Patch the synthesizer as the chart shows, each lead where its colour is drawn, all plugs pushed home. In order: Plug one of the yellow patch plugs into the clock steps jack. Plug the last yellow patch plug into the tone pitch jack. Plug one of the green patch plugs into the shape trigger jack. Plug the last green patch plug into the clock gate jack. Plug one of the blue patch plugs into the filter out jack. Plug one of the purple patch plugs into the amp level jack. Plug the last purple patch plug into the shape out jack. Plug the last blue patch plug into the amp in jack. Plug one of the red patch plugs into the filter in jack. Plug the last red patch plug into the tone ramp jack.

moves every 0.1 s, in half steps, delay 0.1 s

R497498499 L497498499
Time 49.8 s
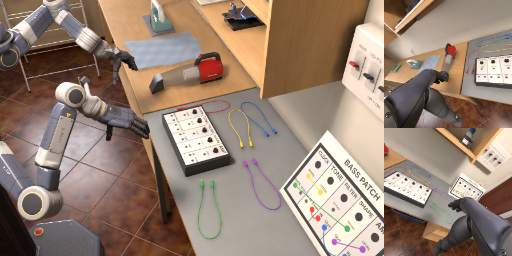C543 R442715478505600508598494519096t515488623i521606624m504606625r487607622l472604602e391716413 L425729579507600496445500417096t515512623i521394624m504394625r487393622l472396602e359675622

Le504514500
Le507534501
Le509546500
hold
hold
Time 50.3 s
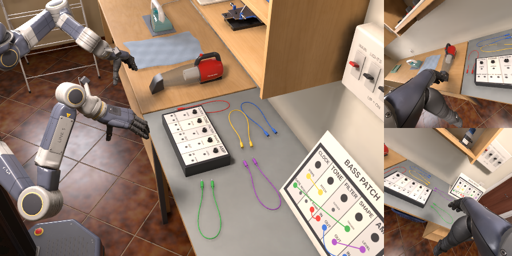C543 R442715478505600508598494519096t515488623i521606624m504606625r487607622l472604602e391716413 L425729579507600496445500417096t515512623i521394624m504394625r487393622l472396602e359681622

Le504508498
hold
hold
hold
B501500500
B505500498
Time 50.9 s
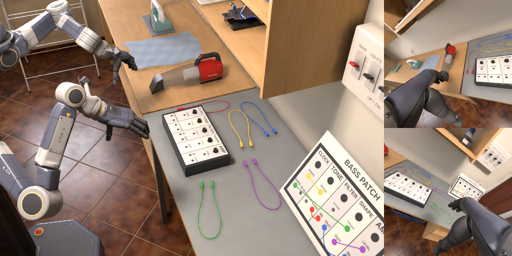C543 R441715478505600508598494519096t515488623i521606624m504606625r487607622l472604602e391716413 L425729579507600496445500417096t515512623i521394624m504394625r487393622l472396602e360683622

B513499496
B521498494
B528497492
B535497490
B541496488
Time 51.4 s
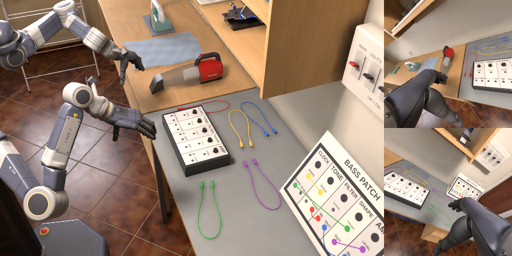C543 R449714476505600508598493517096t515488623i521606624m504606625r487607622l472604602e398716412 L434728578507600495443500418096t515512623i521394624m504394625r487393622l472396602e370683621

B546496487
B549495486
B551495485
B553495484
B553495484
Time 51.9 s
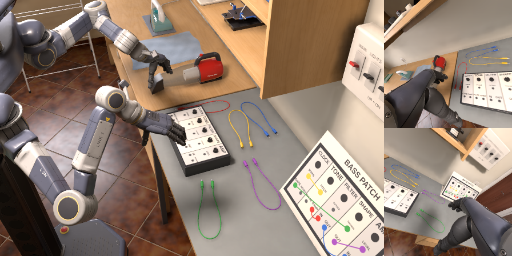C543 R473715470505600507599494512096t515488623i521606624m504606625r487607622l472604602e418716409 L463729572507600495439500421096t515512623i521394624m504394625r487393622l472396602e401683619

B551495485
B549495486
B546496487
B541496488
B534497490
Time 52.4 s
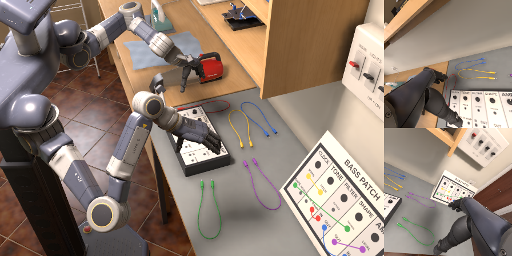C543 R499715461506600507600494506096t515488623i521606624m504606625r487607622l472604602e440716403 L495729564506600495435500424096t515512623i521394624m504394625r487393622l472396602e435683614

B528498492
B521498494
B513499496
hold
hold
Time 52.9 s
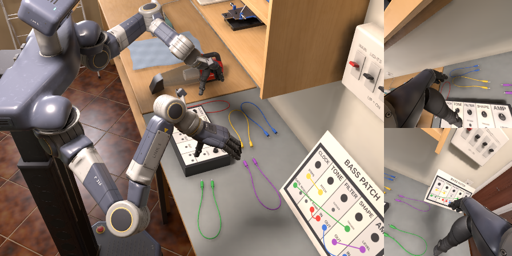C543 R512715456506600507600494504096t515488623i521606624m504606625r487607622l472604602e451716400 L510729559506600495433500426096t515512623i521394624m504394625r487393622l472396602e452683611

hold
R498504501 L498504501
R502520499e501518502 L502520499e503520496
R504536498e501534502 L504536498e504536498
R502546499e498544501 L502546499e502544499
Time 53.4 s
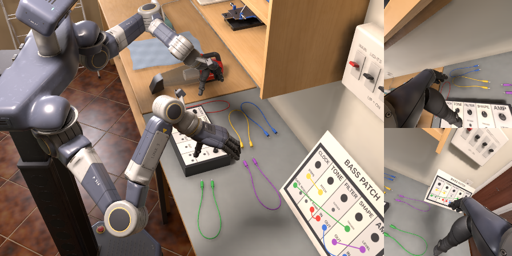C543 R511716457506600507600493504096t515488623i521606624m504606625r487607622l472604602e451718401 L510730559507600495433501426096t515512623i521394624m504394625r487393622l472396602e452685611

R497544499e498544501 L497544499e502542499
R494542501e498544501 L494542501e502544499
R494534501e503538501 L494534501e502538499
R498518501e507524501 L497520499e501526497
R500504500 Le503510496
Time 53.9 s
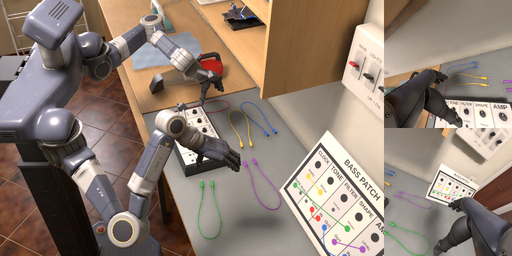C543 R511728456506600507600494504096t515488623i521606624m504606625r487607622l472604602e450730401 L510742559506600495433500426096t515512623i521394624m504394625r487393622l472396602e452696612

hold
hold
hold
hold
R497500499
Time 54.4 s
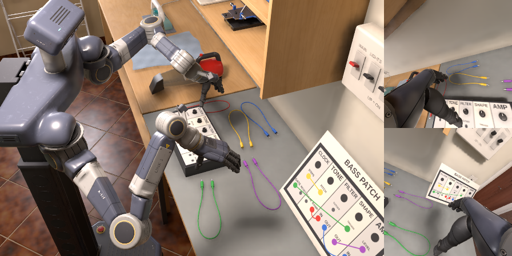C543 R511729457506600507600494504096t515488623i521606624m504606625r487607622l472604602e451731401 L510743559506600495433500426096t515512623i521394624m504394625r487393622l472396602e452697611

L501500493496506502500e502512499
L506500481492512502500e504526498
Re501502502 L512502470487520502500e505544497
L519502462484528504500e507560492
L521502458479532504500e505572488
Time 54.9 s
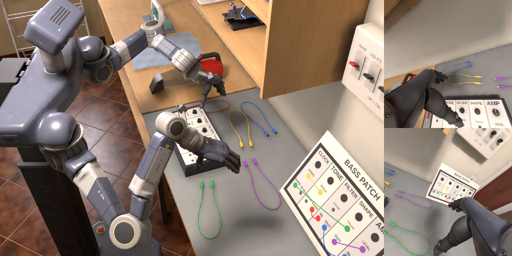C543 R511729456506600507600494504096t515488623i521606624m504606625r487607622l472604602e451731401 L512743555504599489426496432096t515512623i521394624m504394625r487393622l472396602e453703611

L526500458477536498500e497584490
L529498463475538495500e494592483
L531500473476536492500e490598476
L532504484477534489500e485598470
L532510497478530487500e479596466
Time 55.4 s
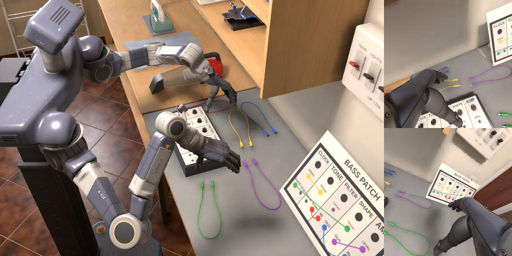C543 R511729456506600507600494504096t515488623i521606624m504606625r487607622l472604602e451731401 L520743544498595468408486463096t515512623i521394624m504394625r487393622l472396602e452725607

L531516509481524485500e474590462
L527524518486520485500e470582459
L523530524490514485500e470572462
L518534527491510487500e471560465
L511532526495508489500e473548469
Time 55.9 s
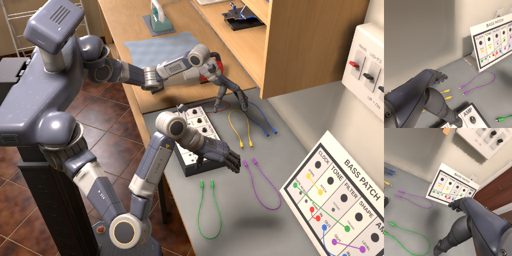C543 R511729456506600507600494504096t515488623i521606624m504606625r487607622l472604602e451731401 L528749546501588453401494486096t515512623i521394624m504394625r487393622l472396602e445748597

L506526521496504491500e480534474
L503518514497502495500e487522484
L499508507
L498502501
hold
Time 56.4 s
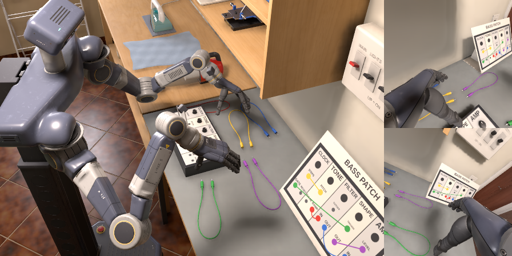C543 R511729456506600507600494504096t515488623i521606624m504606625r487607622l472604602e451731401 L530755551505586450400500490096t515512623i521394624m504394625r487393622l472396602e440757592

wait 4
L497496499
hold
hold
hold
Lm500501500
Li498500500m500515500r500508501l500501501
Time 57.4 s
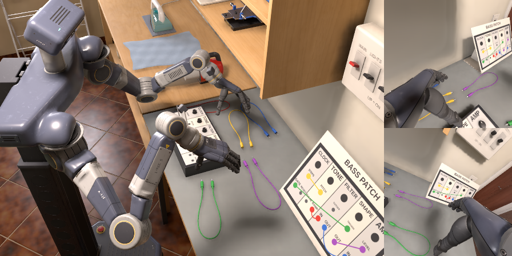C543 R511729456506600507600494504096t515488623i521606624m504606625r487607622l472604602e451731401 L530755551505586450401500490096t515512623i521394624m504394625r487393622l472396602e440757592

Li496500500m500547485r500538496l502520507
Li495500500m501556465r502563471l505552499
Li496500500m502544453r502555450l507563472
Lm502519463r502529450l505543453
Lr501506474l502516460
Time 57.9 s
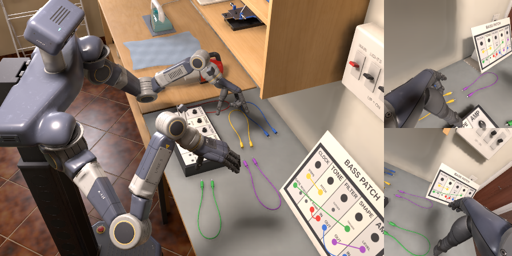C543 R511729456506600507600494504096t515488623i521606624m504606625r487607622l472604602e451731401 L530755551505586450401500490073t515512623i516395624m505454586r489459585l478456591e440757592

Lm501501494l500501483
Lr501500498l501500497
R496500488 L508506498t500492501i500513501r500500496l501499497
R497500468 L525522496t500488501i500517499
R497502454504496491500 L531544496t500487501i500515496r500500498
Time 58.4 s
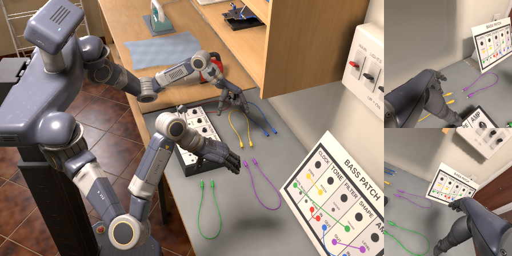C543 R511729455506600507600494504096t515488623i521606624m504606625r487607622l472604602e451731400 L532756551505586450401500490064t515508624i515402625m507456575r490460567l479461562e441757591

R496504448509488473500 L528570497t500489498i500513486l500500499
R492504453512482461500e403580486 L519588497t500489492i501512485
R488502463511480454500e399588504 L506596499t501486483i501511488
R489502474510480453500 L500592500i501510495
R493504477508480453500 L498582501t501490489i501509498
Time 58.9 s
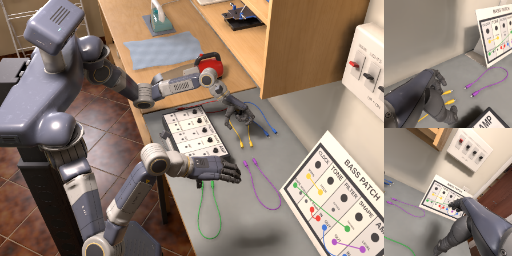C543 R511730443534592518592464515096t515488623i521606624m504606625r487607622l472604602e431747397 L538778550504586450400499490032t517487614i516424608m507456575r490460566l479461560e438761587

R494504474505480453500 L498566501t500490496i501511500
R495506471503480452500 L498552501t501490499i501505500
R495506462502484459500 L498534501t501490499i501505500
R495506451500490469500 Lt501493500i500502500
R498504447499494480500 Lt499502500i500504499m500500499
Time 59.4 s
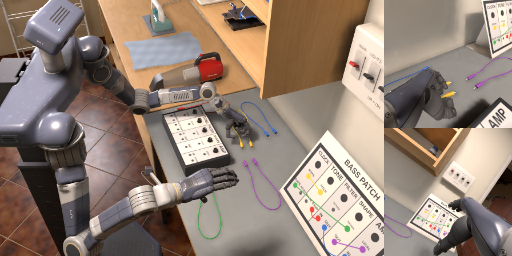C543 R511731435564571530566430526096t515488623i521606624m504606625r487607622l472604602e409767412 L538792550505586450401499490012t517473606i518435608m507456575r490460566l479461560e433766583

R499504453 Lt500497498i502510496m500500497r500499498l500500498
R498502470 Lt500499500i500500499m499500500r500499500l500500499
R498500487500500500500 Li500498501m500500501
Lt500499501r500500501l500500501
Li499498501
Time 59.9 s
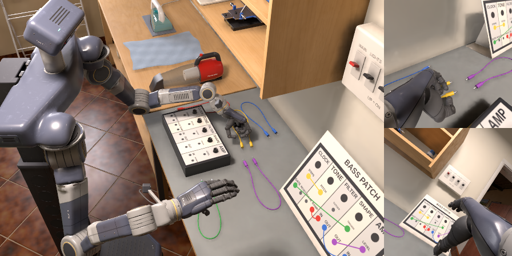C543 R512731426567567531561426528096t515488623i521606624m504606625r487607622l472604602e407768413 L538792550505586450401500490008t517470606i518438607m506456574r490459566l478461559e433766583

hold
hold
L509510500502500499500
L517522498502498499500
L517530498e512492501
L513530500502498499500
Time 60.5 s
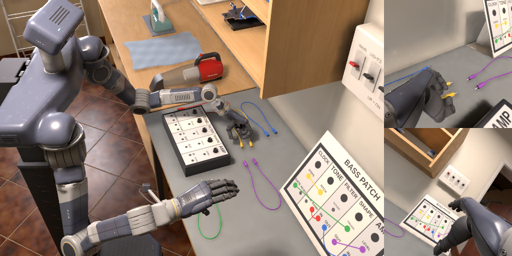C543 R512731426567567531561426528096t515488623i521606624m504606625r487607622l472604602e407768413 L540795550505587451401500490008t517470607i518437608m507456575r490459566l478461560e435765582

L505526502
L498520501
L494512501
L488504499
L487500500
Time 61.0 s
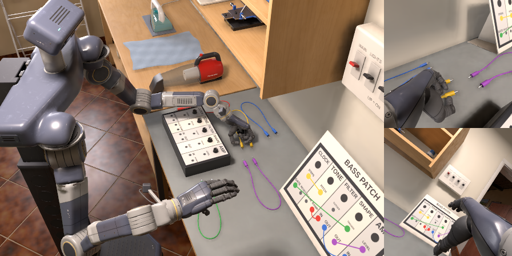C543 R512731426567567531561426528096t515488623i521606624m504606625r487607622l472604602e407768413 L542801550506587451401500489008t517470607i518437607m507456575r490459566l478461560e435765582

L487498500
L491498500
hold
hold
hold
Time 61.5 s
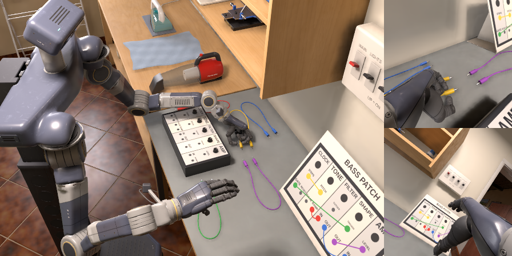C543 R512731426567567531561426528096t515488623i521606624m504606625r487607622l472604602e407768413 L539801550506587451401500489008t517470607i518437608m507456575r490459566l478461560e433766581

L498502501
L498504501
L497506499
L497506499
L498506501
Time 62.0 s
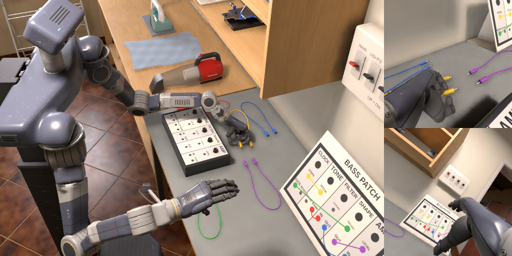C543 R512731426567567531561426528096t515488623i521606624m504606625r487607622l472604602e407768413 L539802550506587451401500489008t517470607i518437608m507456575r490459566l478461560e433766581

L498506501
L498508501
L500498500
hold
hold
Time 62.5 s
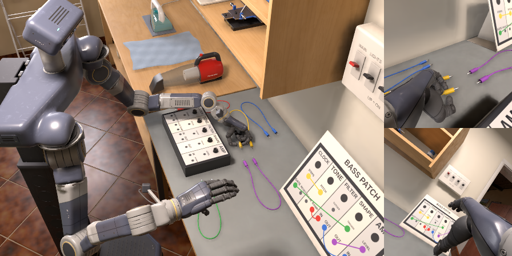C543 R511731426567567531561426528096t515488623i521606624m504606625r487607622l472604602e407768413 L539803550506587451401500489008t518469606i518437607m507456575r490459566l478461560e433766581

hold
hold
hold
hold
hold
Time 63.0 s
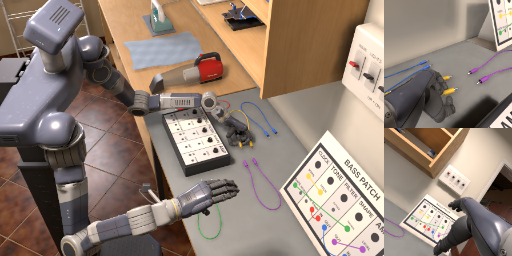C543 R512731426567567531561426528096t515488623i521606624m504606625r487607622l472604602e407768413 L540803550506587451401500489008t518469606i518437607m507456575r490459566l478461560e433766581

Lt500495500i501505500
hold
hold
Lt500498500i500505500
Lt500500499i500503499m500500499
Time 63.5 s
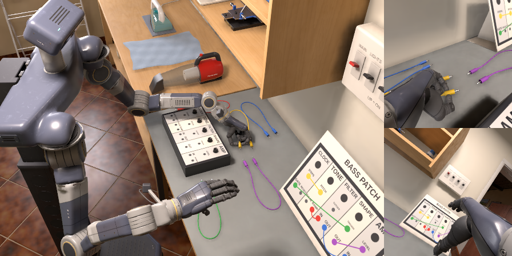C543 R512731426567567531561426528096t515488623i521606624m504606625r487607622l472604602e407768413 L540803550506587451401500489002t518465606i519441608m507456575r490459566l478461560e433766581

Lt501492495i502510495m500500497r500500498l501500498
Lt502483489i504517489r500500497
Lt503480488i504519488m500500497l501499497
Lt502484491i503515491m500500497r500500497
Lt501488494i503512494m500500497r500500497l501500498
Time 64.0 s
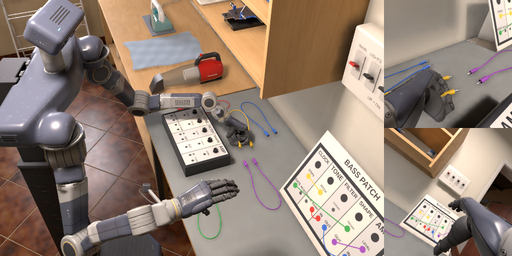C543 R512731426567567531561426528096t515488623i521606624m504606625r487607622l472604602e407768413 L540803550506587451401500489000t518465606i519444607m507456572r490459564l479461557e433766581

Lt500490495i502510494m500500497l500500498
Lm500500497r500500497l500500498
Lm500500497l500500498
hold
Lm500500497r500499497l500499498
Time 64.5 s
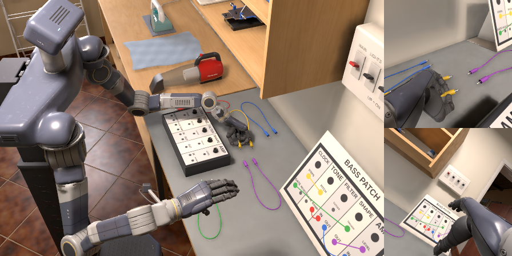C543 R512731426567567531561426528096t515488623i521606624m504606625r487607622l472604602e407768413 L540803550506587451401500489000t518465606i519444608m507456566r490460559l479460554e433766581

hold
L498500501
Lm500499498r499499499l500499498
hold
hold
L496476502t501490494r500499499
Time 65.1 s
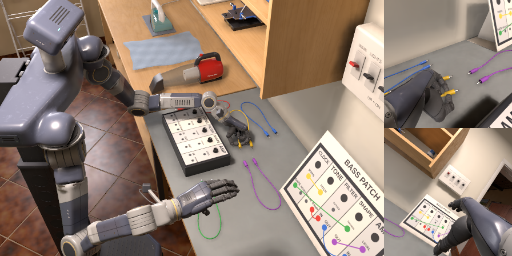C543 R512731426567567531561426528096t515488623i521606624m504606625r487607622l472604602e407768413 L540803550506587451401500489000t518465606i519444608m507455563r490458557l478458551e433766581

L496450500502500499500
L494424501513500500500
L490408503529500504500t501489494i502511494
L486396503543502505500t501486492i503513492
L480390505552502505500t501484490i503515490e561448528
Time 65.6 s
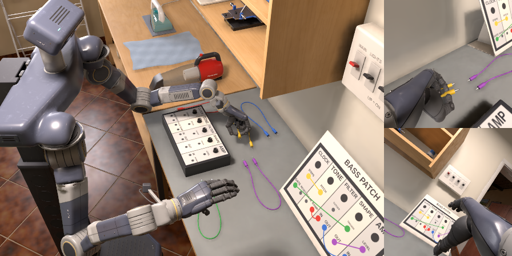C543 R512731426567567531561426528096t515488623i521606624m504606625r487607622l472604602e407768413 L538785551505593465401501489000t518465606i519444608m507455563r490457556l478458551e436764583

L470394511555502506500t502482489i504517489e561440528
L460402522556502505500t502480487i504518487e553440525
L443422538557502507500t503478486i505520485
L428442549557502507500
L420462560557502507500t503477485i505521484
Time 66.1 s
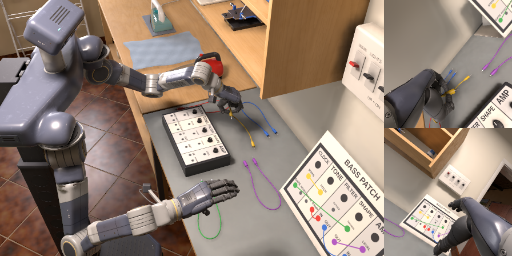C543 R512731426567567531561426528096t515488623i521606624m504606625r487607622l472604602e407768414 L527761559499599515400501490000t518464606i519444608m507455563r490457556l478458551e448751591

L416478564557500507500
L415490567557500507500e473490540
L415498567557502507500e463490547
L413504568557502507500e454492547
L412510566555500508500e447492547
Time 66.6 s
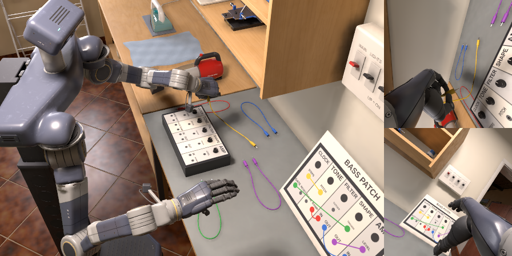C543 R512731426567567531561426528096t515488623i521606624m504606625r487607622l472604602e407768413 L505756578496578563400501492000t518464606i519444608m507455563r490457556l478458551e442748601

L412516564556500505500e441488547
L412524560556500505500e433496540
L426542535550500506500e435528508
L445558503541500506500e444554477
L471564479524500504500e459562458
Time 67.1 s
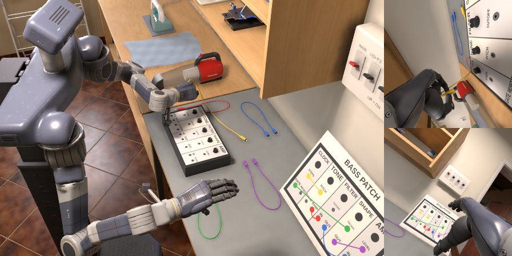C543 R511731427567567531561426528096t515488623i521606624m504606625r487607622l472604602e407768413 L483762592494539592400501493000t518464606i519444608m507455563r490457556l478458551e425748611

L492560470e467558452
L500550478t502479486i505520485e468546458
L500540491t502483490i504517489m500500499r500499499e468530471
L497524499t501488493i503513492m500499498l500499499e479514486
Lt500490494i502511493m500499499e492504497
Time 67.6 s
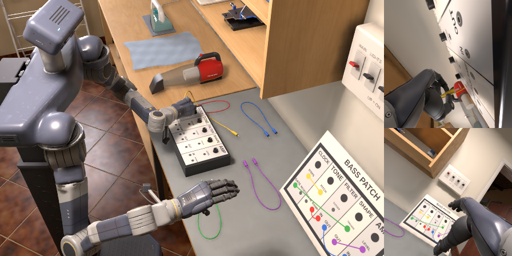C543 R512731426567567531561426528096t515488623i521606624m504606625r487607622l472604602e407768413 L481775587493532594400500492000t518464606i518444608m507455562r490457556l478458551e415762600

hold
Lm500501501l500500501
hold
hold
L497502504497506499500e487500506
